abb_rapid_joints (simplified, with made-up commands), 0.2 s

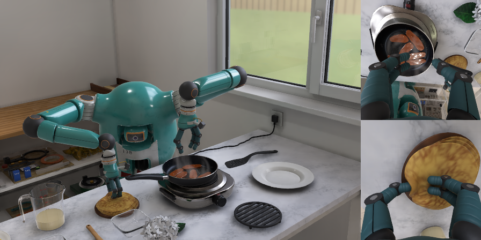R joints 109 57 -85 121 -101 73 -116, 444 -81 803, 13 7 -99, 89 43 15, 27, tips 0 -24 130, 12 20 131, -12 20 131. L joints 147 79 -104 104 -58 88 1, 470 225 1020, -5 -5 -100, 66 -75 0, 45, tips 0 32 145, 12 -30 146, -12 -30 146. Torso joints 386. Base. Camera 2012 161 1662, -95 3 -32, 4 100 -3
T_ROB_R: MoveAbsJ [108.8,57.4,-85.2,120.8,-101.0,73.4,-116.1], v10, fine, tool0;
T_ROB_R: g_MoveTo 27.3;
T_ROB_R: Set_thumb [0.0,-24.4,129.7];
T_ROB_R: Set_index [11.5,20.0,130.6];
T_ROB_R: Set_middle [-11.5,20.0,130.5];
T_ROB_L: MoveAbsJ [146.9,79.2,-104.2,104.4,-58.3,87.9,1.4], v10, fine, tool0;
T_ROB_L: g_MoveTo 45.0;
T_ROB_L: Set_thumb [0.0,31.8,145.3];
T_ROB_L: Set_index [11.5,-30.2,146.4];
T_ROB_L: Set_middle [-11.5,-30.4,146.3];
Set_torso [385.9];
Set_base [0.0,0.0,0.0];

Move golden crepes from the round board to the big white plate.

T_ROB_R: MoveAbsJ [108.7,57.6,-85.2,121.4,-101.2,73.5,-115.8], v20, fine, tool0;
T_ROB_R: g_MoveTo 18.7;
T_ROB_R: Set_thumb [0.0,-18.6,129.7];
T_ROB_R: Set_index [11.5,15.5,130.6];
T_ROB_R: Set_middle [-11.5,15.4,130.6];
T_ROB_L: g_MoveTo 45.1;
T_ROB_L: Set_thumb [0.0,31.5,145.3];
T_ROB_L: Set_index [11.5,-30.1,146.8];
T_ROB_L: Set_middle [-11.5,-29.8,146.2];
